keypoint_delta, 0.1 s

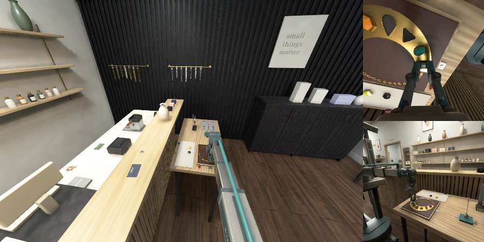R 237 752 709, 0 100 0, 20 0 -98, 16. Camera 794, 0 49 87, 100 0 0

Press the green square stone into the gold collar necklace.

R500498500497500515503500485
